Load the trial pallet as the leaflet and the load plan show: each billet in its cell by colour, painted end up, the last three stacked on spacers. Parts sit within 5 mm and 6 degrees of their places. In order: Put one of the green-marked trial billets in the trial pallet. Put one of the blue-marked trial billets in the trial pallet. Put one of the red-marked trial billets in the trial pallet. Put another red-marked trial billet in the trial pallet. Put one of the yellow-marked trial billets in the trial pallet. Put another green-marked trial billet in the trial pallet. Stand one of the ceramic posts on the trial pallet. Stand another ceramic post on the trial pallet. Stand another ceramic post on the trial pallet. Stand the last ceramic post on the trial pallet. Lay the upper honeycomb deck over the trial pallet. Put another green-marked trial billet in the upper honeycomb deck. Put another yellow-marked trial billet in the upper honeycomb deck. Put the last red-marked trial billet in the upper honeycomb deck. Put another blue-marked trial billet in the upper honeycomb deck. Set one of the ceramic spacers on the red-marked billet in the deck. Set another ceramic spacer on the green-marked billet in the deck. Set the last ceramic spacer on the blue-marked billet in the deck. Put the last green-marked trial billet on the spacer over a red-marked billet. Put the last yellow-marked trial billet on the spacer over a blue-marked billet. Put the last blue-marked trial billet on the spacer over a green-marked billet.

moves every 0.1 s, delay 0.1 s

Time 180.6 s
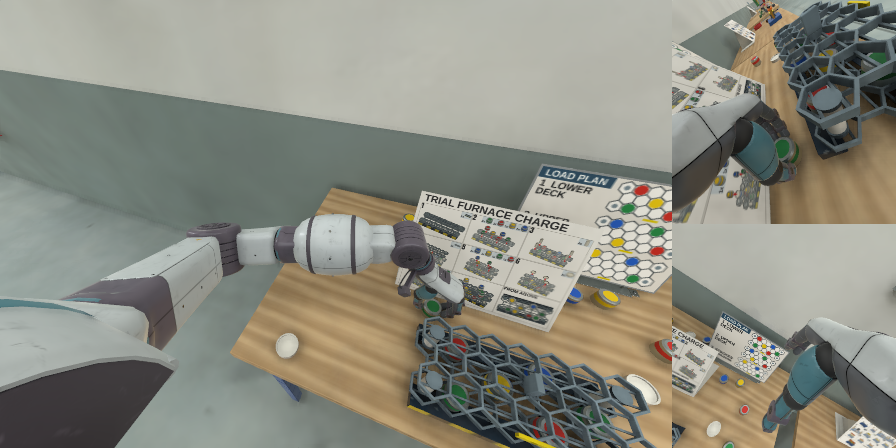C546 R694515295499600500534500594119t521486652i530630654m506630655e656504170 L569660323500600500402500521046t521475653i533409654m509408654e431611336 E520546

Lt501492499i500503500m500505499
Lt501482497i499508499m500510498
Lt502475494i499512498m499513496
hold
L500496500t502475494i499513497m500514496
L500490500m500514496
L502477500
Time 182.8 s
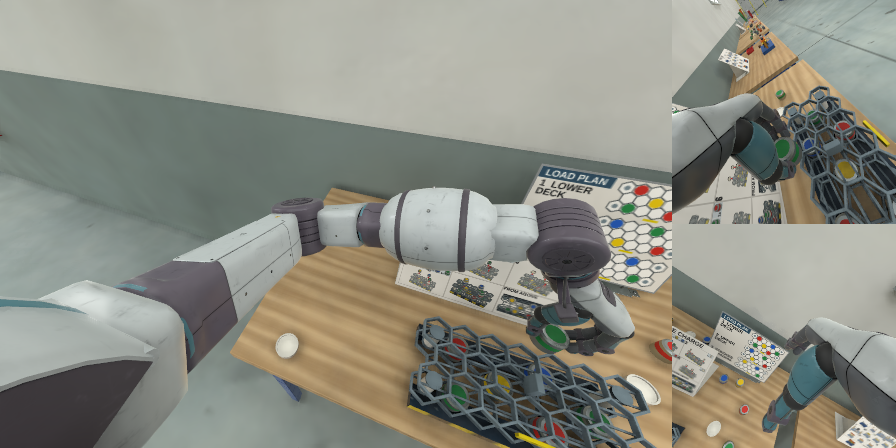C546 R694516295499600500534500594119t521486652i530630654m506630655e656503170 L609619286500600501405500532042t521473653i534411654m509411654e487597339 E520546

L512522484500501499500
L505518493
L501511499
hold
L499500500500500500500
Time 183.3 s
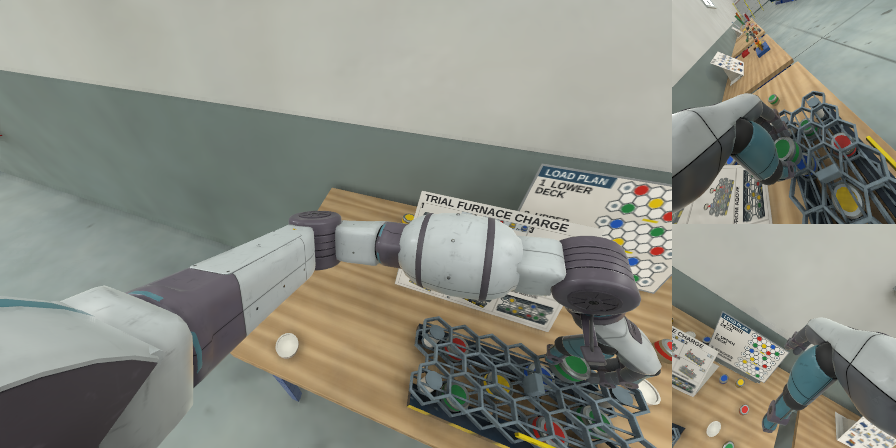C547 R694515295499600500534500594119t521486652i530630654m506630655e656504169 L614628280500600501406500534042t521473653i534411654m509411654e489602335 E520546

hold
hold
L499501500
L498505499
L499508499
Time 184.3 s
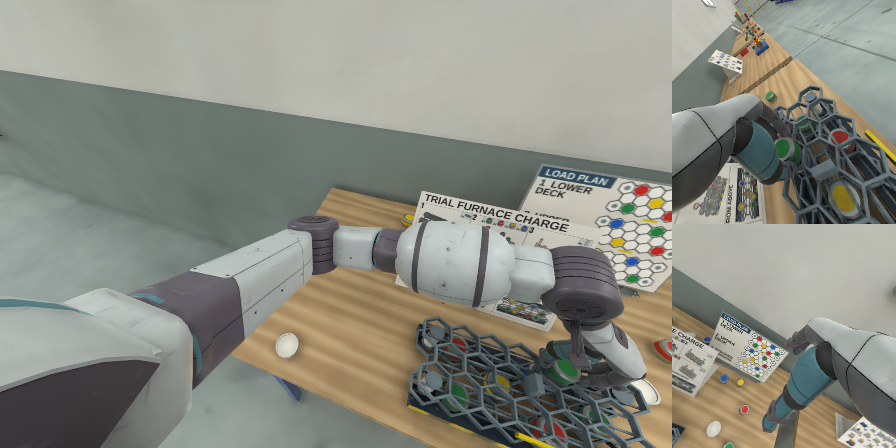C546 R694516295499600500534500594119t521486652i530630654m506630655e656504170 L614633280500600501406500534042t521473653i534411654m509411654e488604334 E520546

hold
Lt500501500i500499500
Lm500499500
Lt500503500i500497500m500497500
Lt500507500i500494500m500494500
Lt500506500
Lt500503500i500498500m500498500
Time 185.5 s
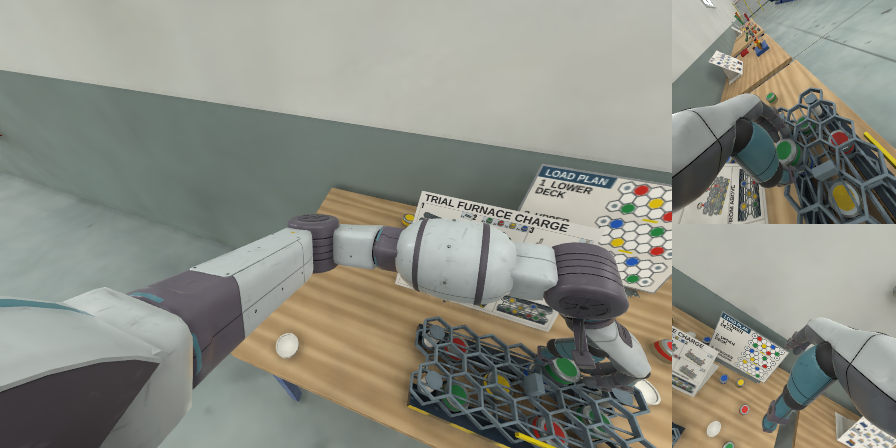C546 R694516295499600500534500594119t521486652i530630654m506630655e656504170 L613625280500600501406500534057t521481653i534404654m509403655e489600336 E520546

L494454529500498500500t500505500i500495500m500495500
L491459540500497500500t500504500
L490464547500496500500
L489469551500496501500e482477517
L489473553500496501500e481478516
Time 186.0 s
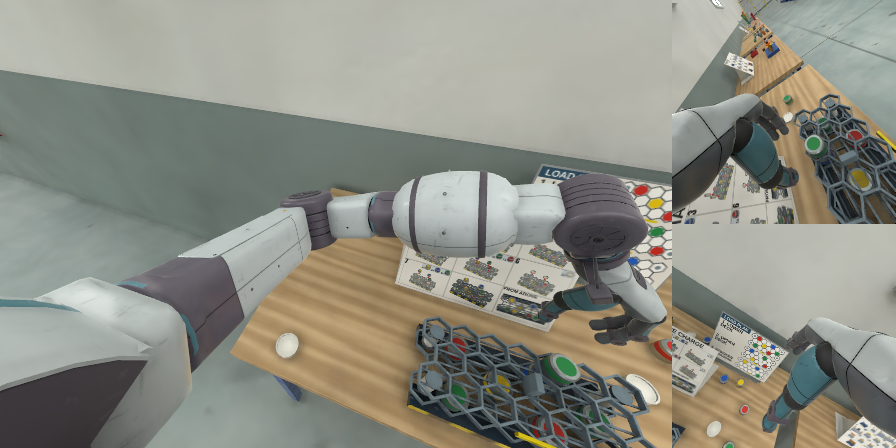C546 R694516295499600500534500594119t521486652i530630654m506630655e656504170 L609605300500600501404500529066t521485653i534399654m509399655e484589344 E520546

L488476555500496500500
L487480555500497500500
L487483556500497500500
L486485557
L486487558500498500500
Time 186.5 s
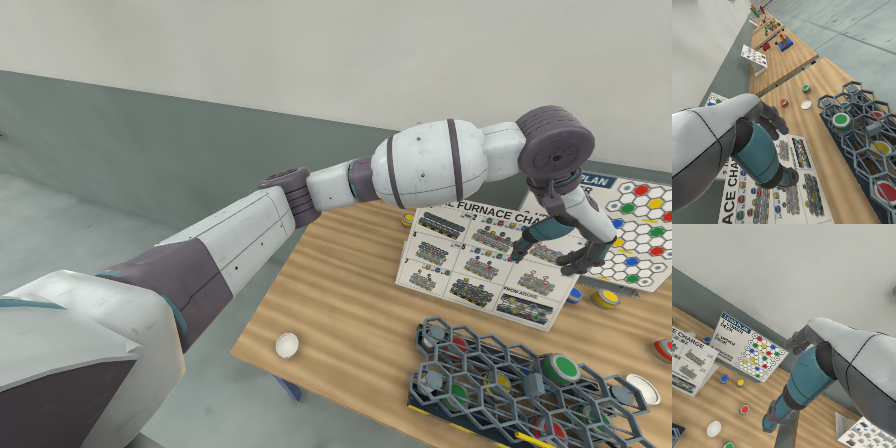C546 R694516295499600500534500594119t521486652i530630654m506630655e656504170 L604596325501600500403500524066t521485653i534399654m509399655e474582350 E520546

L485490558500498501500
L485493557500498501500
L484496558500498500500
L484498558
L483501558501499500500e487491505
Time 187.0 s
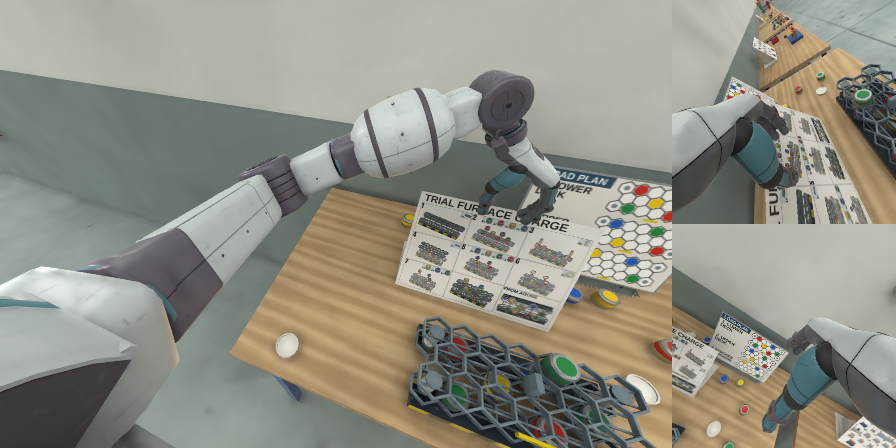C546 R694516295499600500534500594119t521486652i530630654m506630655e656504170 L596592354500600500402500521066t521485653i534399654m509399655e466578353 E520546

L482504558e488491505
L481509557501499500500e490494503
L481515555500499500500
L480518553
L480525550
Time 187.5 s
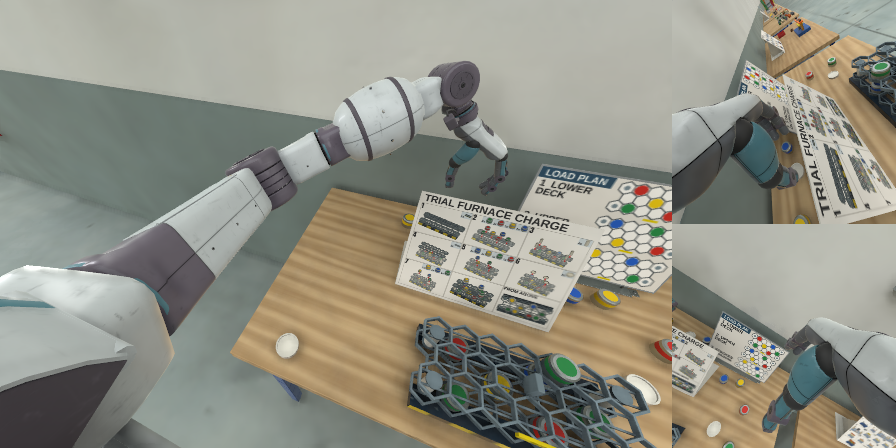C546 R694515295499600500534500594119t521486652i530630654m506630655e656504170 L587596383500600500402500520066t521485653i534399654m509399655e462576354 E520546

L480531547
L481537543
L482543537
L484548530
L487553523501501501500e500515495
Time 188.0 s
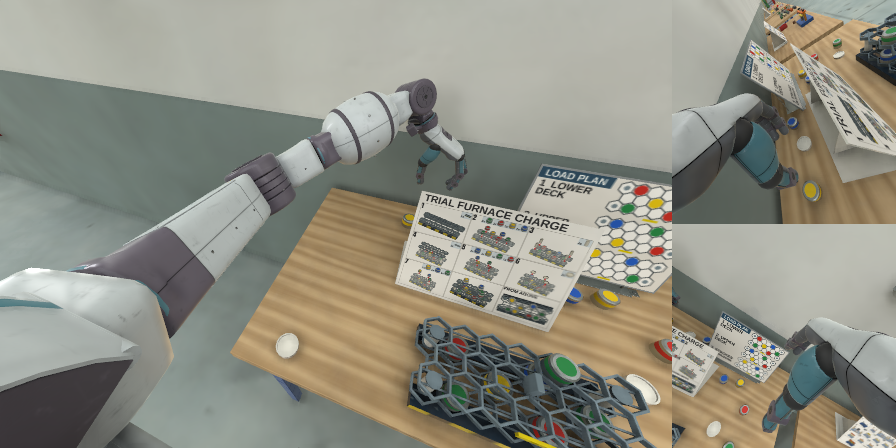C546 R694516295499600500534500594119t521486652i530630654m506630655e656504170 L577614404500600499402501520066t521485653i534399654m509399655e461581352 E520546

L489555517e502516495
L492557513e503518493
L494554508
L496545504
L498535502
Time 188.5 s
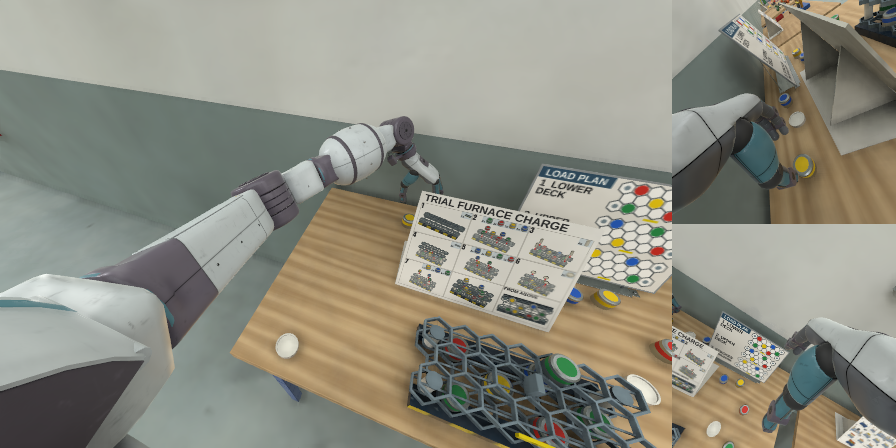C546 R694515294499600500534500594119t521486652i530630654m506630655e656504169 L572641411500600500402500521066t521485653i534399654m509399655e463590349 E520546

L499527501
L500520500
hold
hold
hold
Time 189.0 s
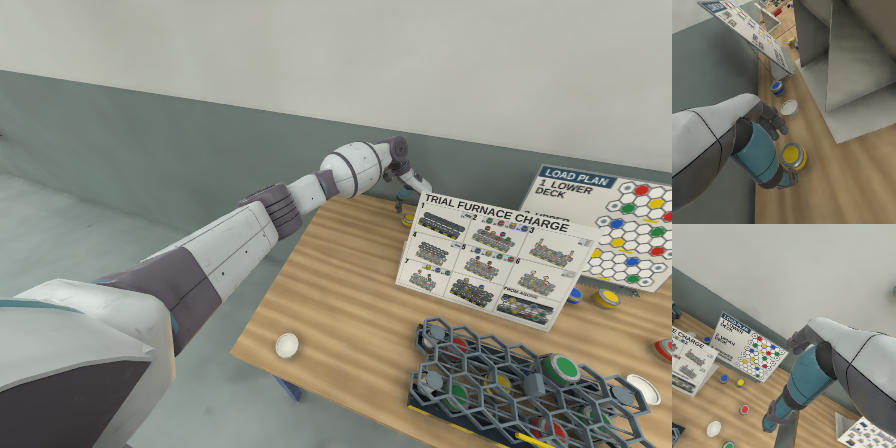C546 R694515294499600500534500594119t521486652i530630654m506630655e656504169 L572651412500600500402500521066t521485653i534399654m509399655e464593347 E520546

hold
L499507499
L499514498t500497500i500502500m500502500
L499520498t500494500i500505500m500505500
L500518499m500505500
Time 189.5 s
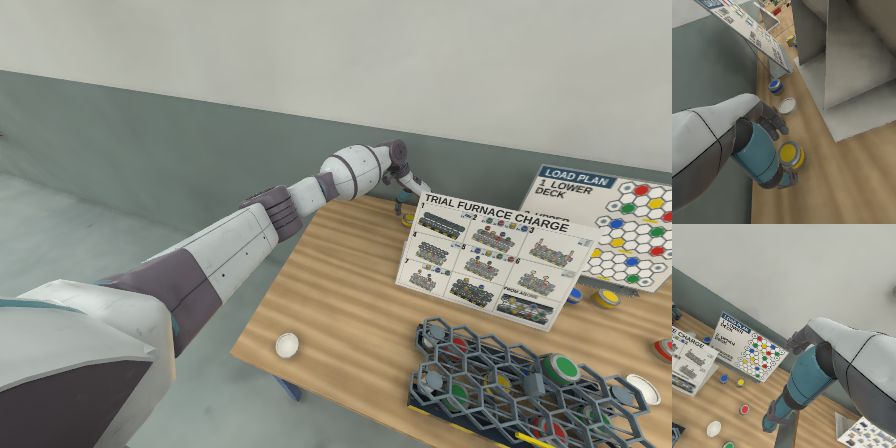C546 R694515294499600500534500594119t521486652i530630654m506630655e656504170 L572656411500600500402500521061t521482653i534401654m509401655e465595346 E520546

L500514500t500495500i500505500m500505500
L500510500t500496500i500505500m500505500
Li500505500m500505500
L500502500t500496500i500504500m500505500
Lt500496500i500504500m500501500
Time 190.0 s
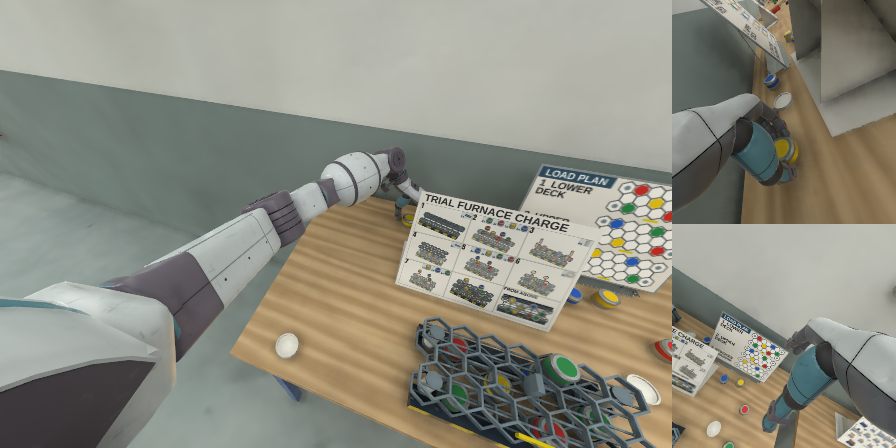C546 R694515294499600500534500594119t521486652i530630654m506630655e656504170 L572660411500600500402500521047t521476653i534409654m509408655e466596345 E520546

Lt500496500i500504501
Lt500501500i499499501
Lt501492498i499503499m500506498
Lt501482496i499508498m500511497
Lt502475494i499513497m499514496
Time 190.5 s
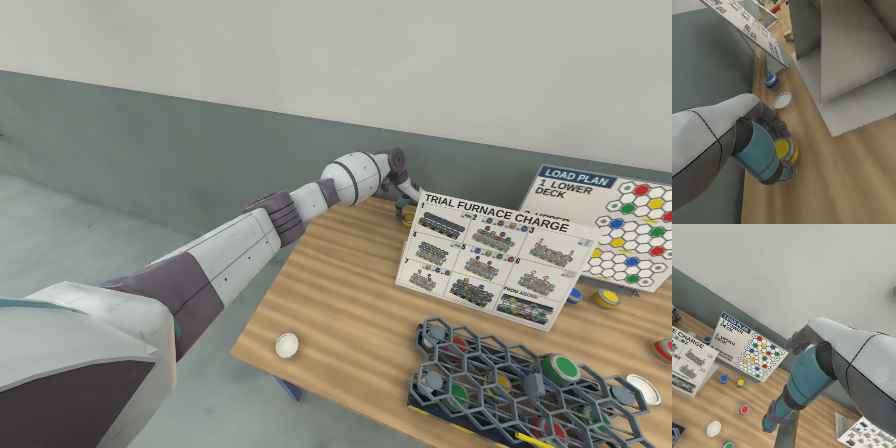C546 R694515294499600500534500594119t521486652i530630654m506630655e656504169 L572660411500600500402500521042t522472653i534411654m509409654e466596345 E520546

hold
L500496500t502476494i498513497m499514496
L500489500
L500477500t502475494e494489506
L501462500e491484508
L500449499e490481509
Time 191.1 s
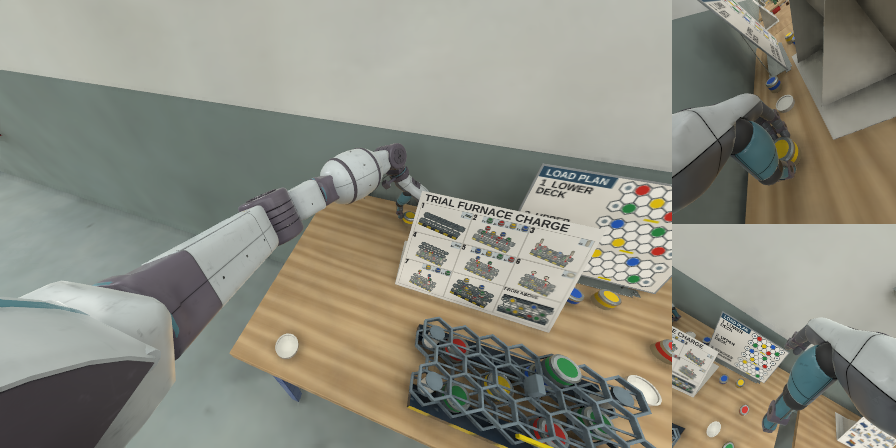C547 R694515294499600500534500594119t521486652i530630654m506630655e656504169 L572650411500600501402499521041t522472653i533411654m508410654e463593347 E520546

L500445497e491482509
L500441496e491479510
L501440496499501499500e493477510
L501440493e494477509
L501441490499501500500e495478509
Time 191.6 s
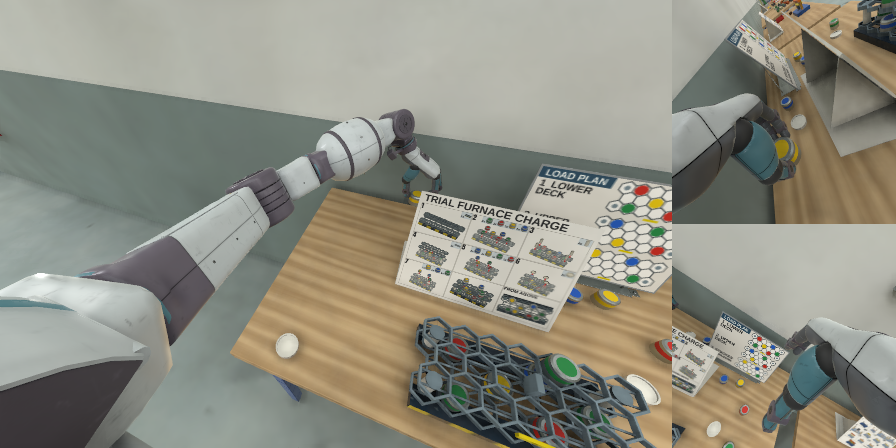C547 R694516295499600500534500594119t521486652i530630654m506630655e656504169 L572622409500600500402500522041t522472653i533411654m508410654e459583351 E520546

L501441486500501500500e494478508
L502443482500502500500e495479507
L502445475500503500500e494481506
L503450467499503500500e494485505
L503459459499504500500e492491503
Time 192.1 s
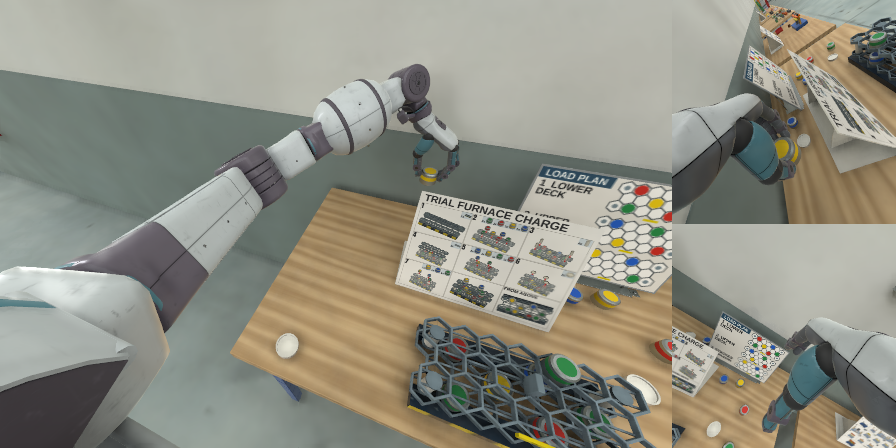C547 R694515295499600500534500594119t521486652i530630654m506630655e656504169 L573598399500600501403500525041t522472653i533411654m508410654e456574355 E520546

L503467452499504500500e491495502
L503478447500505500500e490501500
L503488442499505500500t501475494e491507498
L502495441499505500500e492510497
L502500441499504500500e493511497
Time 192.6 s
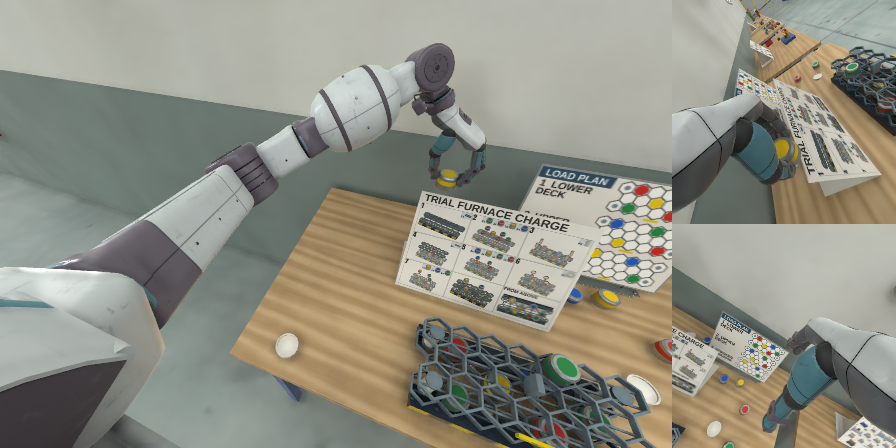C547 R694515295499600500534500594119t521486652i530630654m506630655e656504169 L574588373500600501405500533041t521472653i533411654m508410654e451575355 E520546

L502506441499504500500e495513496
L503509441499504500500e497515496
L503509442499504500500e499514495
L502512442499504500500e500515495
L502512443499503500500e501515495
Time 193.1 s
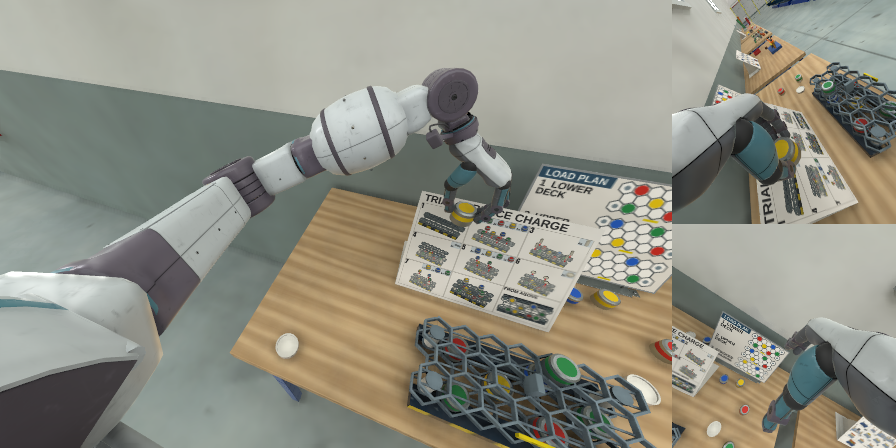C547 R694515295499600500534500594119t521486652i530630654m506630655e656504169 L575593344500600501408500539041t521472653i533411654m508410654e449582353 E520546

L502514443499503500500e503515495
L502514442499503500500e505515494
L502514443499503500500e507515494
L502515443499503500500e509516493
L501517444e510517493
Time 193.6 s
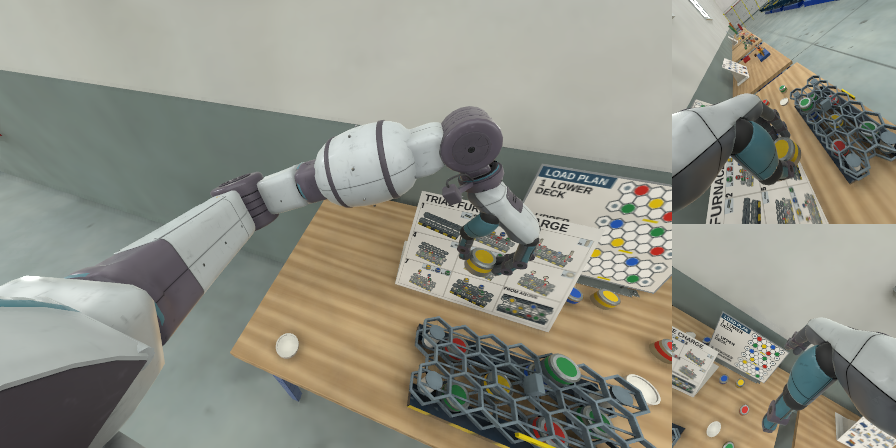C546 R694516295499600500534500594119t521486652i530630654m506630655e656504170 L576601315500600500410500543041t521472653i533411654m508410654e452590350 E520546

L502516444500502500500e512516492
L502517444500503500500e514517491
L502518445499503500500t500475493m501513496e516517490
L502519445499503500500e517519489
L502522447e517520488
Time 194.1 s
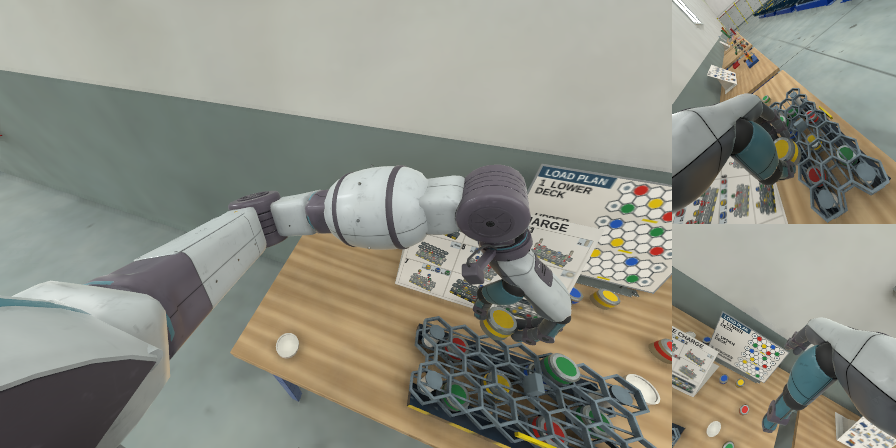C546 R694516295499600500534500594119t521486652i530630654m506630655e656503170 L577612288500600500412499547041t520472653i534411654m509410654e459598345 E520546

L502524448500503499500e518522486
L501527455e514522486
L501528463499502500500
L501525477
L500519488500501500500
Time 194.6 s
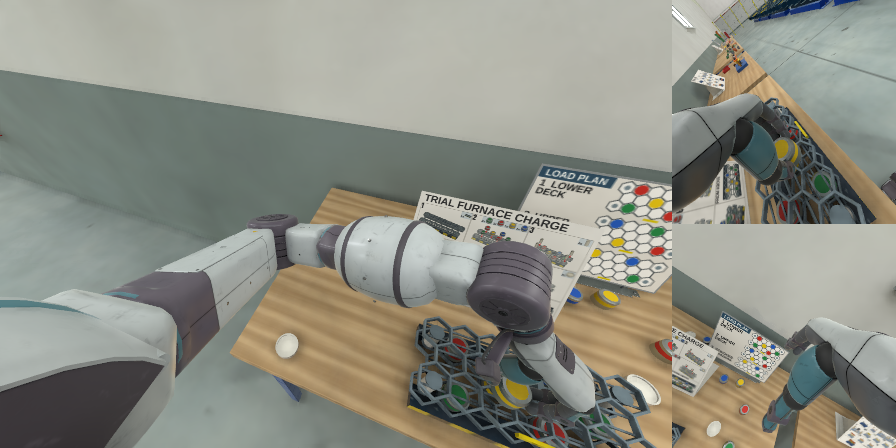C546 R694515294499600500534500594119t521486652i530630654m506630655e656504170 L578626266499600500413500549041t520472653i534411654m509410654e466609338 E520546

L500511496
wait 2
Lt502475494i499511498
hold
L499498500
L499502500
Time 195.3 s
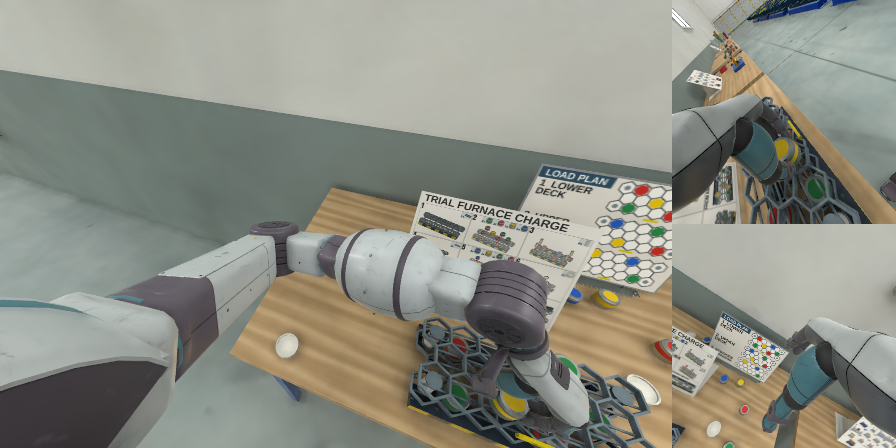C546 R694515294499600500534500594119t521486652i530630654m506630655e656504169 L578629266500600500413500550041t520472653i534412655m510410654e465611337 E520546

L498506500
L499508500
L500507500
L500505500t503475494m499514496
L500505500t502481496i499508498m499510497
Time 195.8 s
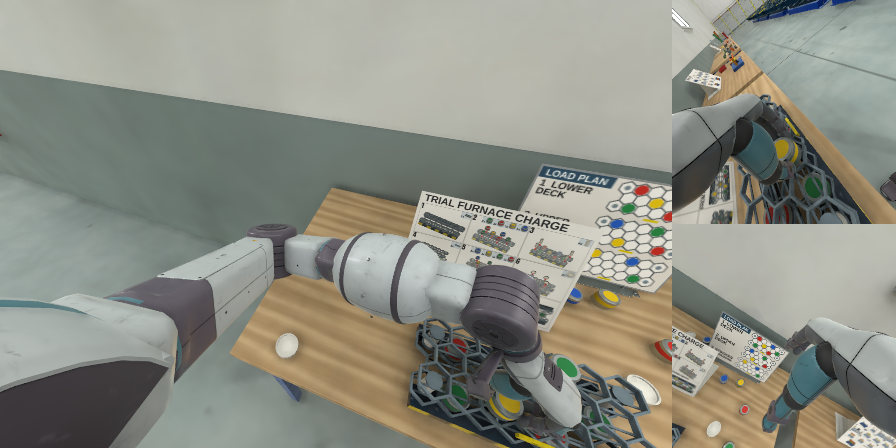C546 R694515294499600500534500594119t521486652i530630654m506630655e656504169 L578632266500600500413500550041t520472653i534412655m510410654e463612336 E520546

L500503500t501494499i499503499m500504499
Lt499500500i500499500m501500500
L499501500t499500500m501499500
Lt499500500i500499500m500499500
Lt500501500m500499500
Lt500503500i500497500m500498500
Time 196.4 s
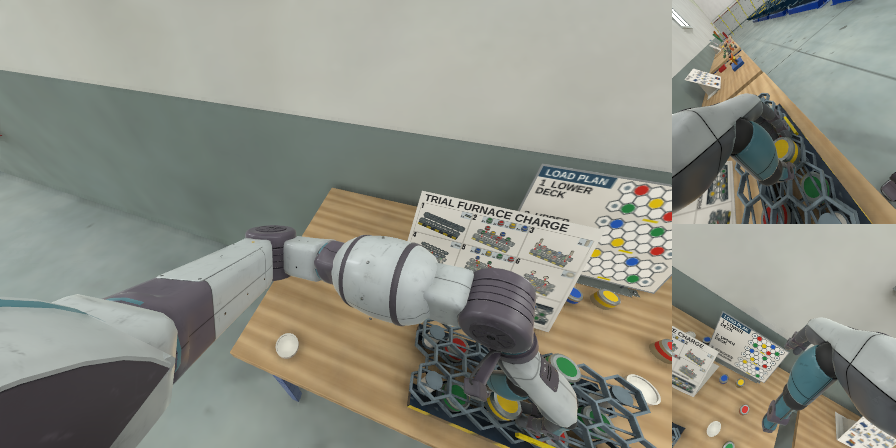C546 R694515295499600500534500594119t521486652i530630654m506630655e656504170 L578633266500600500413500550046t520474653i534409655m510407655e463613335 E520546

Lt500507500i500493500m500494500
Lt501506500i500494500m499494499
Li499497500m499497500
Lt501501500m500501500
Lm500502500
Ri502500500m501500500 Li500501500
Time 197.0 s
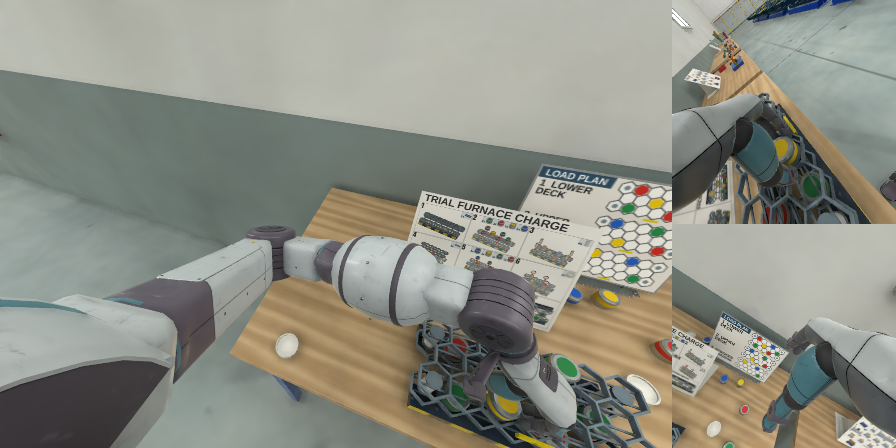C546 R694515294499600500534500594119t521486652i530630654m506630655e656504169 L578634266500600500413500550057t521481653i533403655m509403654e463613335 E520546

Ri503500500m502500500
Ri503500500m503500500
hold
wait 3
R501501500500499500500t500501500i500496501m500498500 L500493500
R502504500500498500500t500505501i500492501m500495500 L500484500
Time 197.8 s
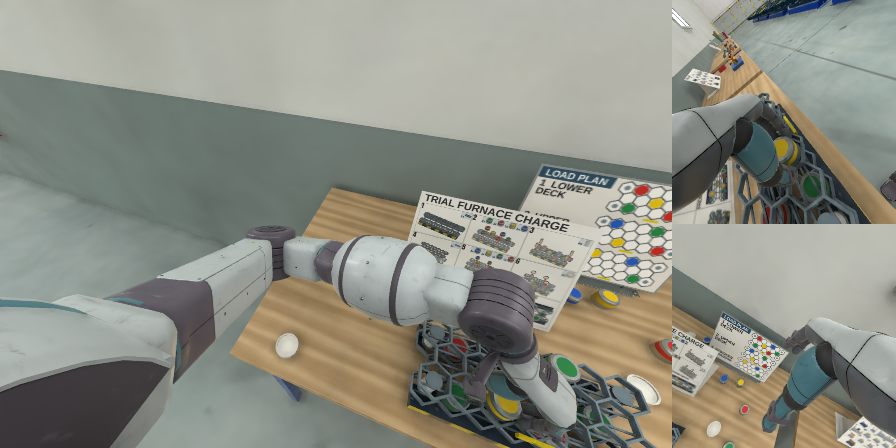C546 R694515294499600500534500594119t521486652i533629654m509630655e656504170 L577634266500600500413500550057t521481653i534404655m509403654e463613336 E520546

R504516500500495500500t500508501i500490501m500492500 L498470502
R506530499500493500500t500510501i500490500m500490500 L494460506500501500500
R508545499500490500500t500510501i500490500m500489500 L485459516500503500500
R509553500500489500500t500510500i500490500m500489500 L475465527500504500500
R509557500500489500500t500511500i501490500m500489500 L465474536499505500500
